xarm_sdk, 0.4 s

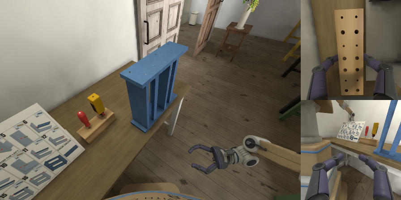R 248 -191 72, -1 100 1, 100 1 3, 39, tips 0 -27 146, 0 28 146. L 277 690 97, 16 -13 -98, -63 -77 0, 52, tips 0 35 145, 0 -34 146. Base. Camera 92 1 634, 66 -3 -75, -4 -100 0
right.set_servo_cartesian([248.2, -191.3, 71.5, 78.1, -88.0, -167.7])
right.set_gripper_position(261)
right.move_thumb(0.0, -27.5, 146.1)
right.move_index(0.0, 27.8, 146.4)
left.set_servo_cartesian([276.8, 690.1, 97.0, -179.8, -12.0, -39.5])
left.set_gripper_position(354)
left.move_thumb(0.0, 34.7, 145.2)
left.move_index(0.0, -34.3, 146.1)
base.move(0.0, 0.0, 0.0)

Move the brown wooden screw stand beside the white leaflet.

right.set_servo_cartesian([248.7, -191.8, 71.5, 75.9, -88.0, -165.4])
right.set_gripper_position(260)
right.move_index(0.0, 28.0, 146.4)
left.set_servo_cartesian([277.5, 689.6, 98.2, -179.8, -11.9, -39.5])
left.set_gripper_position(254)
left.move_thumb(0.0, -4.4, 129.2)
left.move_index(0.0, 20.2, 117.7)
base.move(-28.0, 22.6, 0.0)
